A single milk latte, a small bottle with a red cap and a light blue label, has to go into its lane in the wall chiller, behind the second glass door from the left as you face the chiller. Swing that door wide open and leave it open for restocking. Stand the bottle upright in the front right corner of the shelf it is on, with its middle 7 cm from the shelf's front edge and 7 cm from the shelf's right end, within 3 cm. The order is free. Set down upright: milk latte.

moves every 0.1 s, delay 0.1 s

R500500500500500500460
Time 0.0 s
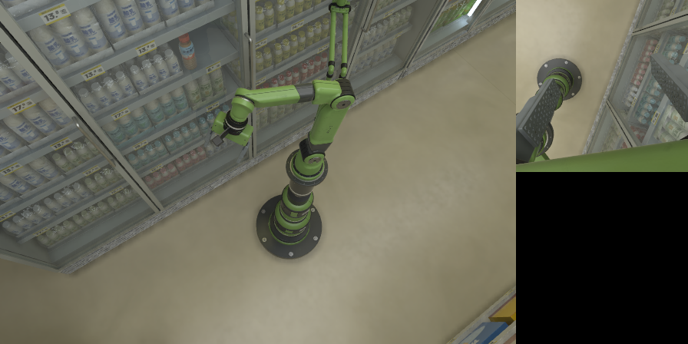C566 R471749379468594485410475536104

R501500504500502500460
R502500510499505501460
R503500520497510502460
R505501529496514502460
R506502534496517502465
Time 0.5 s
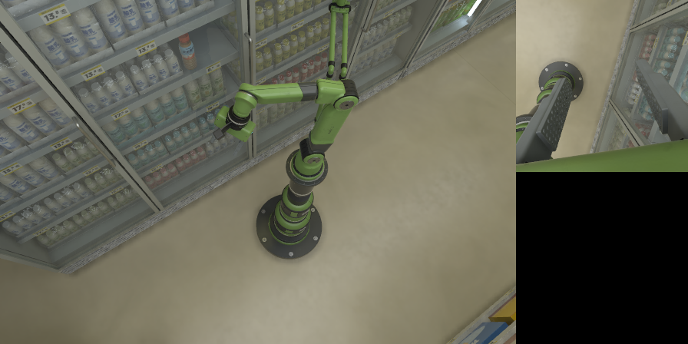C566 R472749385465592485415475546064

R507502537496519503500
R508502537496519503500
R509502537497519503500
R508502537497519503500
R509502537497520504500
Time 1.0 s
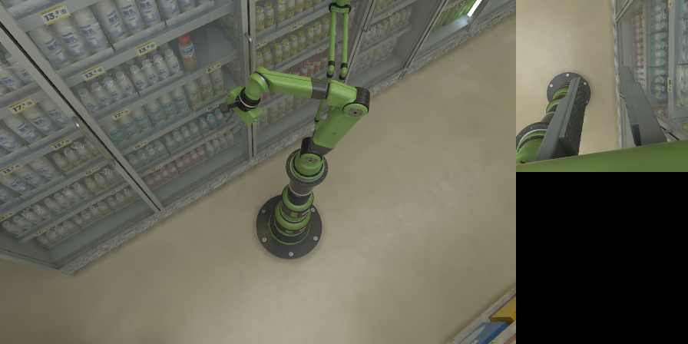C566 R476750406455589493439476576036

R509503537497520504500
R510503537497519503500
R510503537498519503500
R511503537498519504500
R511503537498519504500
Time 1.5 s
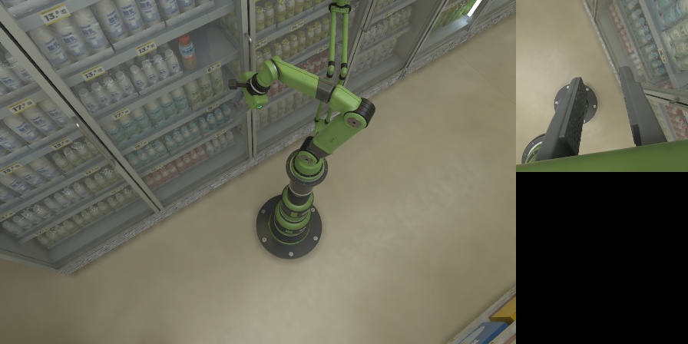C566 R480751423449586503468477592036

R511503538498519504500
R512503538498520504500
R513503538497520505500
R513504538497519505500
R513504539498519505500
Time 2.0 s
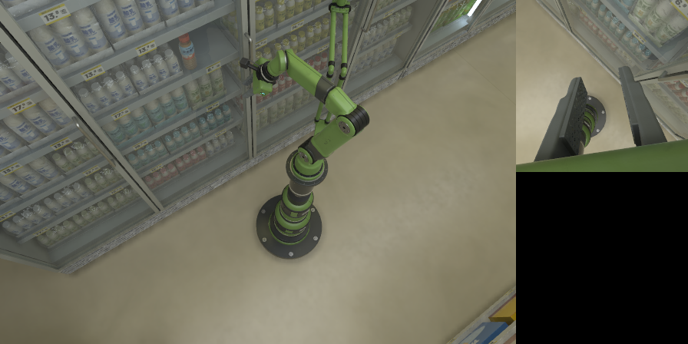C566 R487753445445582519507482598036

R514504540498519505500
R515504542498519505500
R514504543498519505500
R514504545499519506500
R513504546499518507500
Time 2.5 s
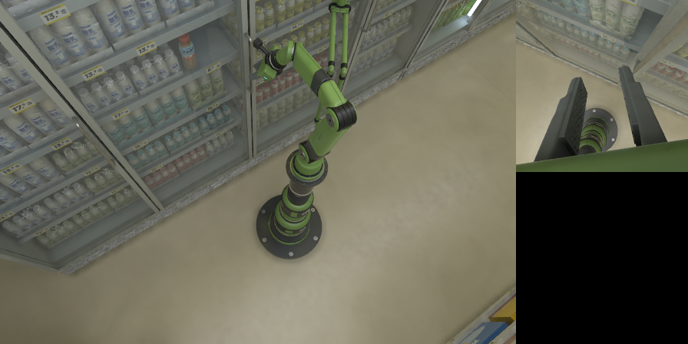C566 R494755467446577534541489590036

R512504547499518507500
R509503541499515506500
R506503531499511504500
R503501519500506502500
hold
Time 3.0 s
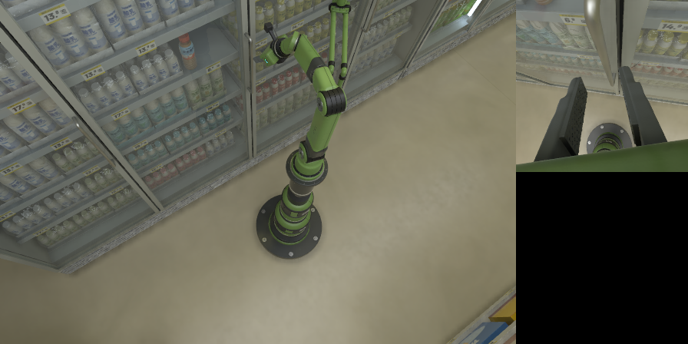C566 R499757486449573544562496579036

R500500501
hold
hold
R496501502500501501500
R491502506500501502500
R486504510499501502500
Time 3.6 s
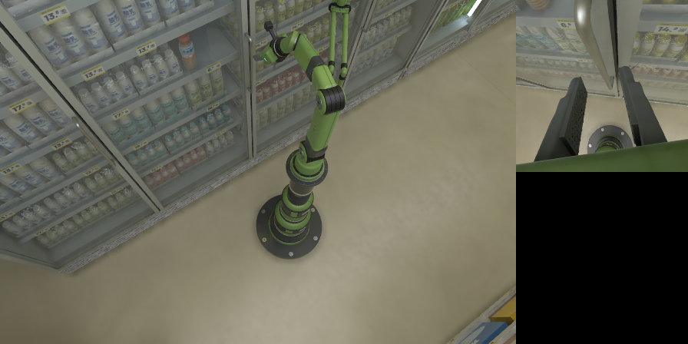C566 R497757487448573545563496578036

R483505514499502503500
R482505514500502503500
R485505512500501503500
R490503508
hold
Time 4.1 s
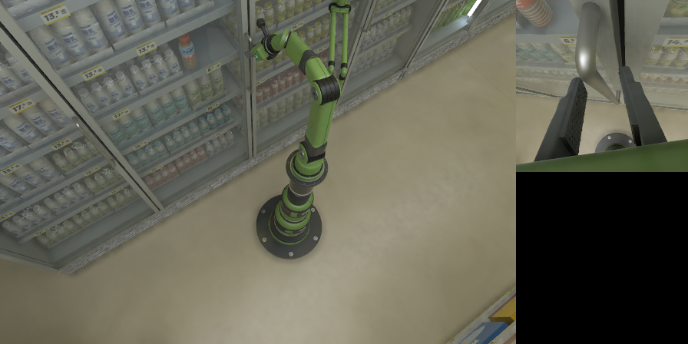C566 R490760493446571545564500577036

hold
R500500500500500500464
hold
hold
hold
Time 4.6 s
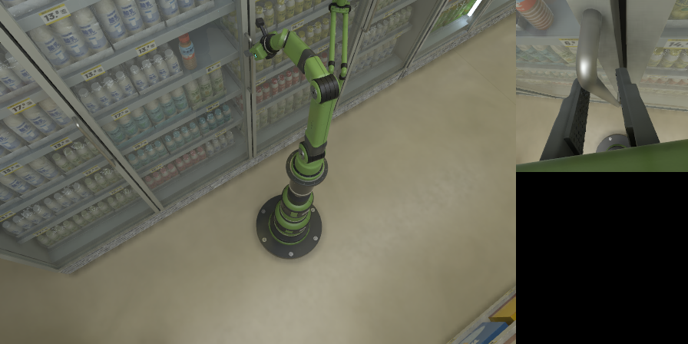C566 R489760494446571545564500577017

hold
hold
hold
R503499497
R506499491
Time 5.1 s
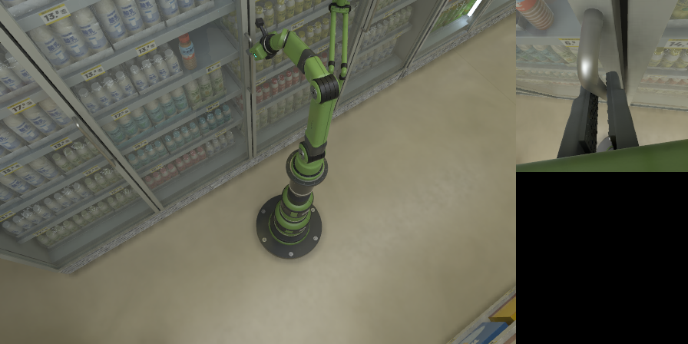C566 R489760494446571545564500577011

R511499483
R515499474
R518500466
R519500461
R519499459
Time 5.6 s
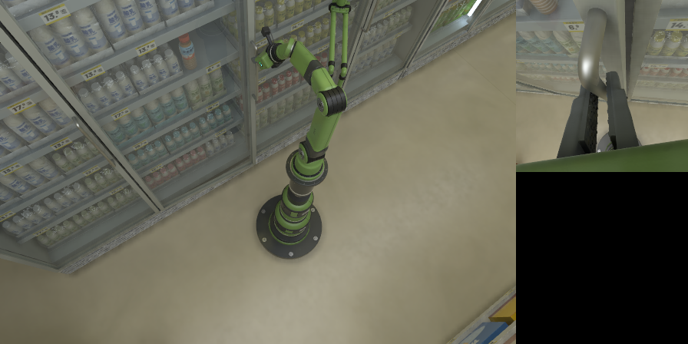C566 R496760480446571546565500576012

R518499456500498500500
R517499454500497500500
R516499453500497500500
R514499453500496500500
R513499453500496500500
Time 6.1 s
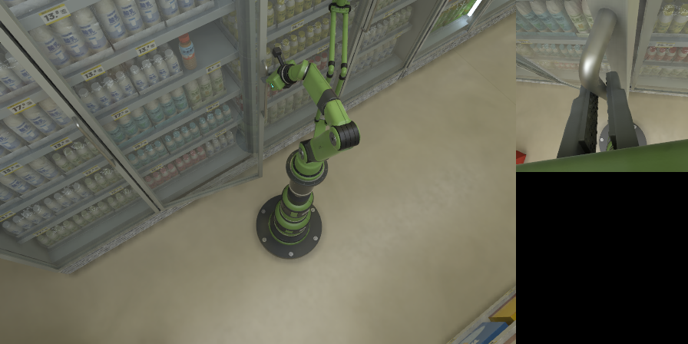C566 R504760456445570544562500578012

R511499455500495499500
R508499458499495499500
R506499466499495499500
R504499475
R502499486500498500500
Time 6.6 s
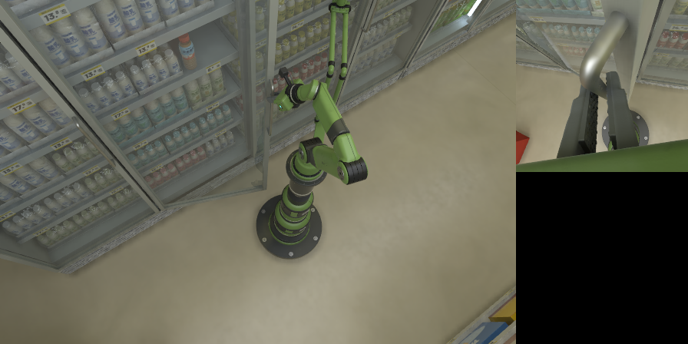C566 R508760438443571540557500582012

R501499494500498500500
hold
hold
R501500499500499500540
R503501498498499498540
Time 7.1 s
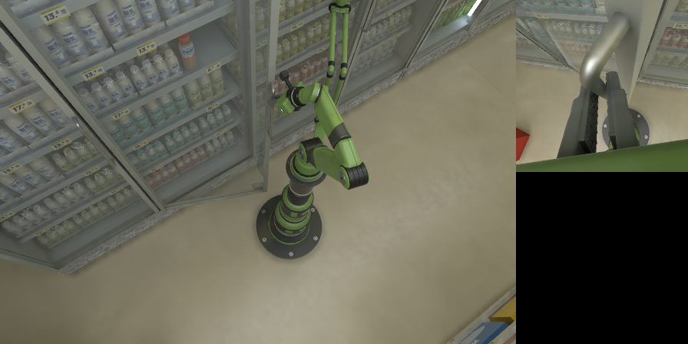C566 R508760436442571539556500583011

R506502497495499495540
R510503494492499492540
R518504492491499488540
R527503496493502484540
R534503503496504482500
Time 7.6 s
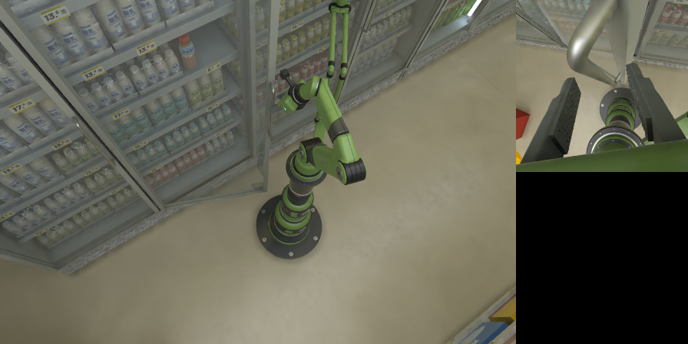C566 R517761433456585530556500583059

R535502514499505481500
R533500526500504481500
R524499540500499482500
R514499550500494483500
R502500553499488486500
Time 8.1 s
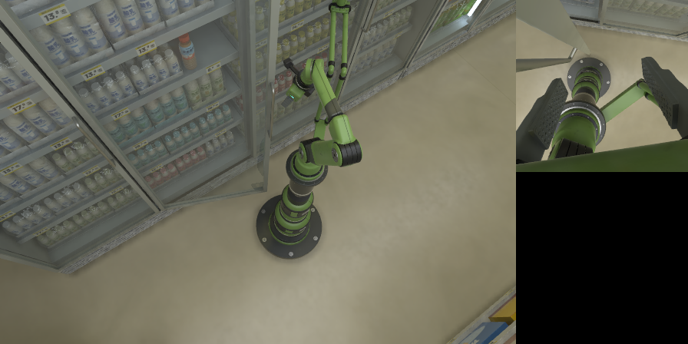C566 R530762446483594530556484581084

R493501551497485490500
R485502545495483494500
R479503535494482499500
R473503525492482503500
R470503516491484506500
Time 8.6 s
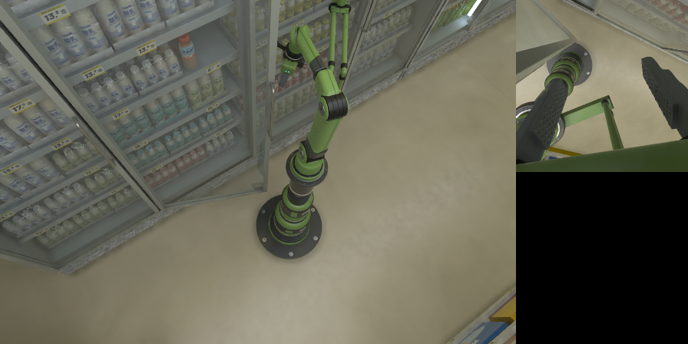C566 R522763470487598516525488596084

R470502507491485508500
R473502500491487508500
R478502495491488508500
R482502490491488507500
R488501486492489506500
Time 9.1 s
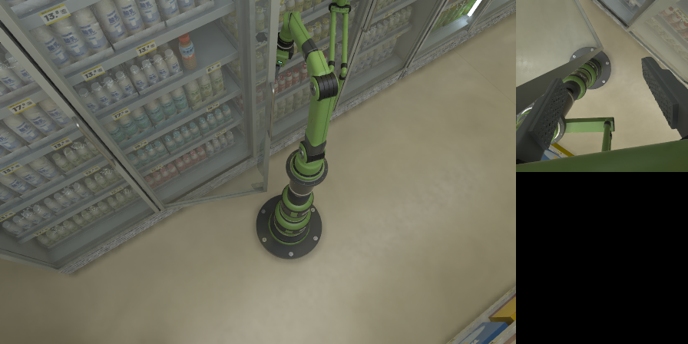C566 R510764470474596496504505600084

R492500481493490505500
R497499475495491504500
R500498469496492503500
R503498464498492503500
R505496457499492503500
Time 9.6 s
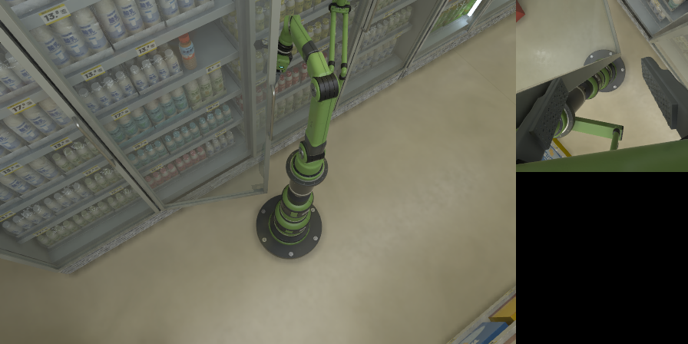C566 R508763456468593481484514598084

R507497453502490502500
R507497447503488501500
R505498444504486501500
R501499443503486502500
R497500443502486502500
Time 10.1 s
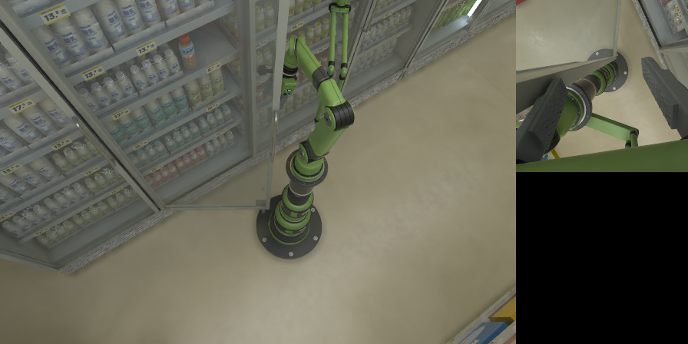C566 R510762428469593481463507593084

R494501442500485501500
R492501442498485502500
R490500442496486502500
R488499445495487503500
R486498447494487503500
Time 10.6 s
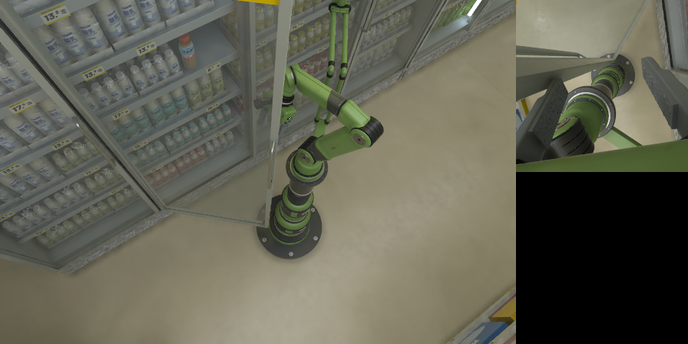C566 R507762401472592472442507581084

R485497448494488504500
R484496448493489504500
R482495447492489504500
R480495445492489505500
R478495444493490505500
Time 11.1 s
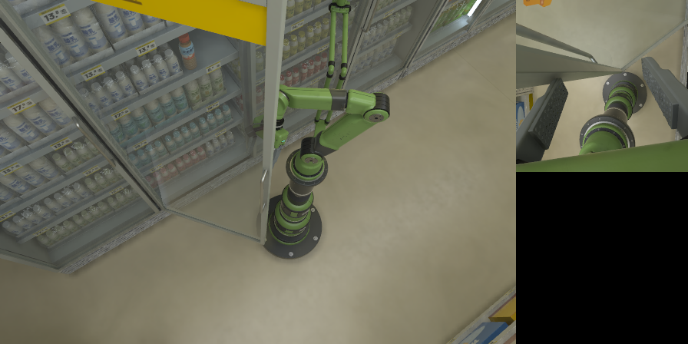C566 R498761371474586455424511564084

R477495444494491505500
R475496444494492506500
R473497445495494506500
R471498447497495506500
R470498447498496506500
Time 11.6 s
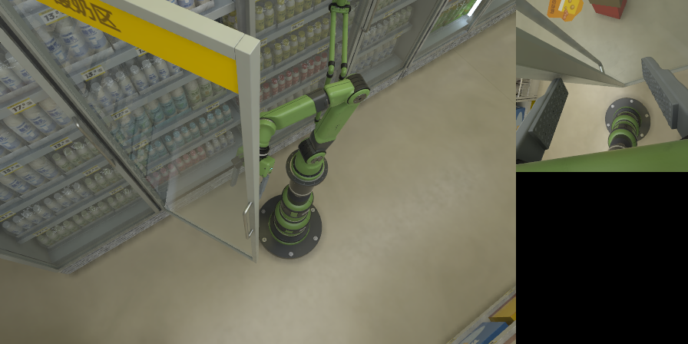C566 R488760346474580446416508553084

R471499451498497506500
R470501454499498505500
R470501457499498504500
R471502460499499504500
R472502464499499504500
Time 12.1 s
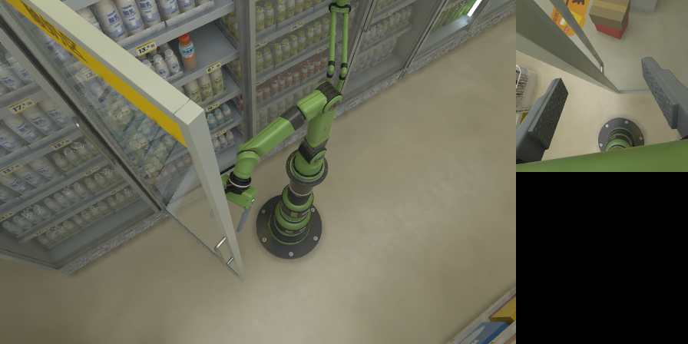C566 R472760319470577444412501548084

R473501468500499504500
R474501471499499504500
R475501473
R476501475499500503500
R477502477499500503500
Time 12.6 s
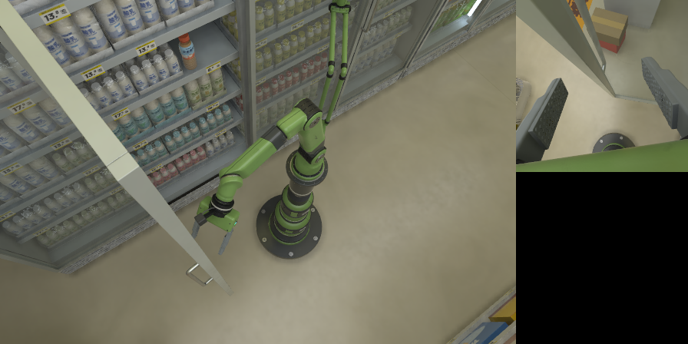C566 R459761304466575443412496547084

R480502480498499503500
R484501484499499503500
R491500492
hold
R499500500
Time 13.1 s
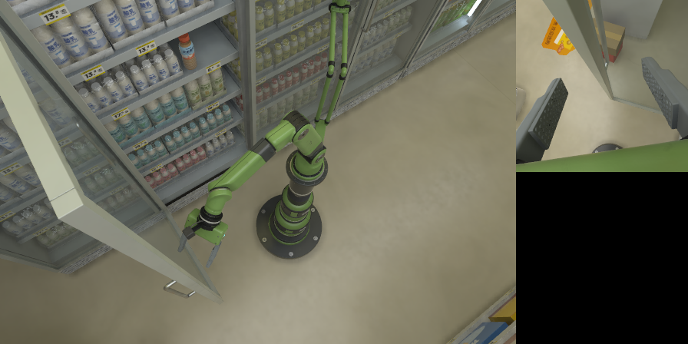C566 R452761297464573442411494546084

hold
hold
hold
R498500509499502500479
R494501519499505501500
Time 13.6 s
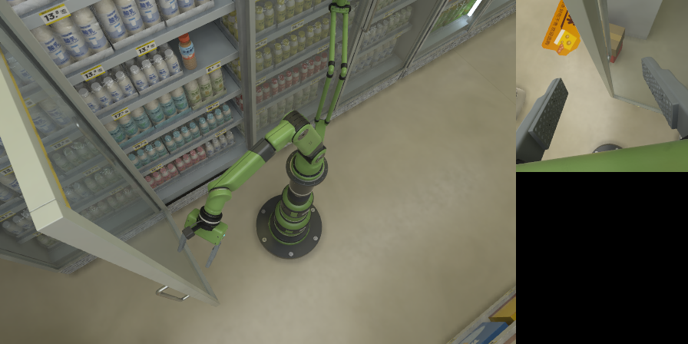C566 R452761297464573441412494546084

R489501531498509502500
R487503541498512502500
R486503549498514502500
R485504553498515503500
R485504555498516503500
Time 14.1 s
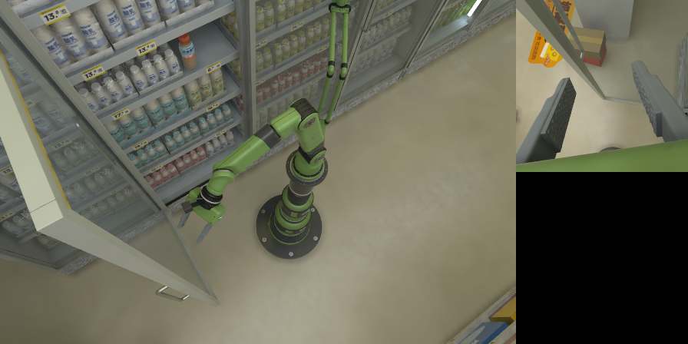C566 R445763320449568448424493565063

R486504555498516503500
R487504556498516503500
R487504555498516504500
R488504556499517504500
R489504557499518504500
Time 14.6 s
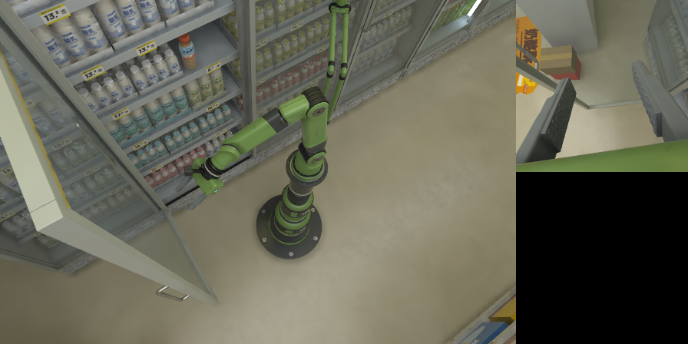C566 R438764349432563463447492584063

R490504558499518504500
R490505558499518504500
R491505558499518504500
R492504559499518504500
R494504559500518504500
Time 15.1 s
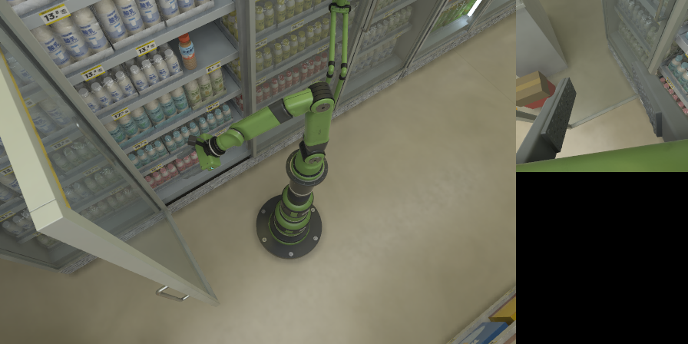C566 R433766378419557485477492597063

R495505559500518504500
R496505558500519504500
R496504557500519504500
R498504557501518503500
R499504557501518503500
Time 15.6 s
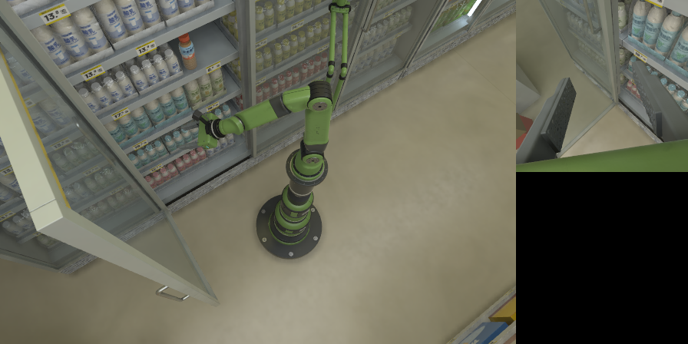C566 R431768408415551513510492599063

R500503555501519504500
R501503554500519504500
R502503554501518504500
R502503554501518504500
R503503554501519504500
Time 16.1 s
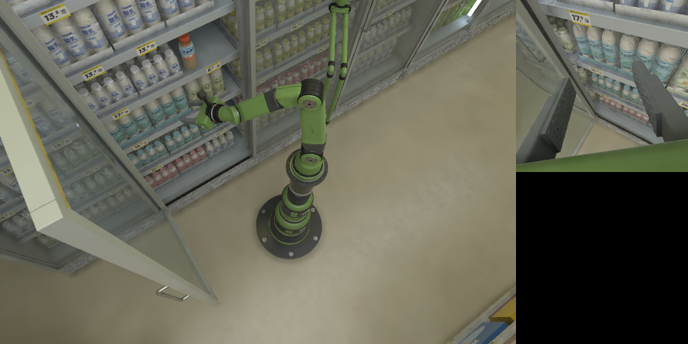C566 R432769437420545540542493591063

R504502553500519504500
R505502553501518504500
R506502553501518504500
R507503553501518504500
R507502551501518504500
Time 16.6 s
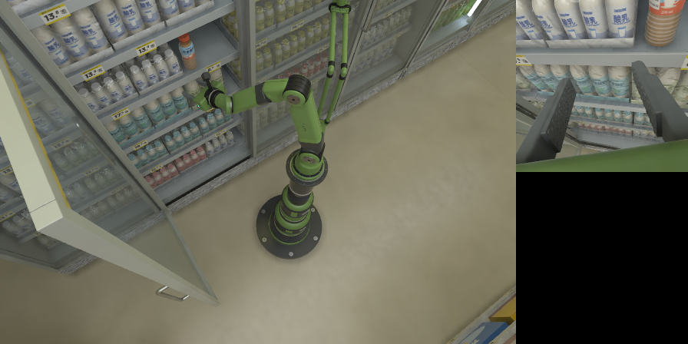C566 R435770462433540563567496574063

R508502548501517504500
R508502544501516504500
R507502534501513503500
R504502523501508502500
R502501511501504501500
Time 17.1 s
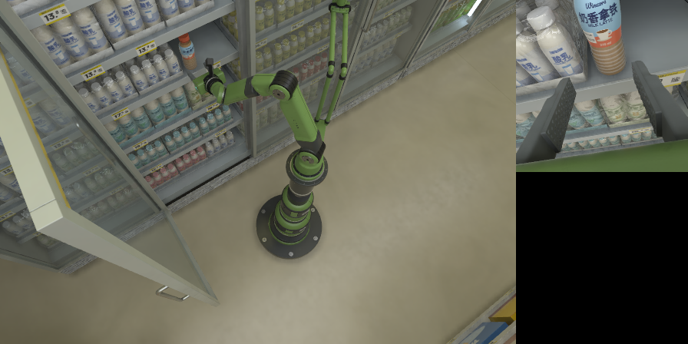C566 R439771485450535579585500553063

R500500504
hold
hold
R497503506
R493506513500499500500
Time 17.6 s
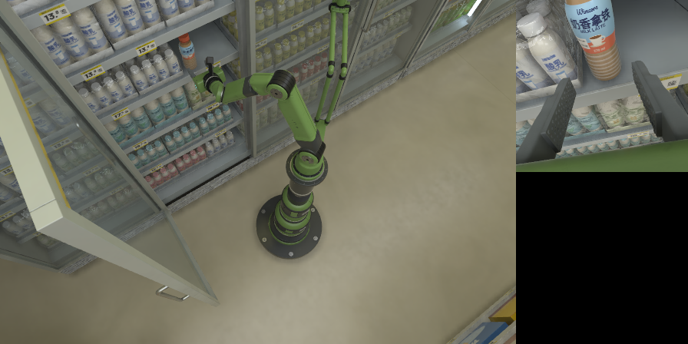C566 R439771486451534580585500552063

R488508521
R484508526500499500500
R484506527
R485503525
R486500523
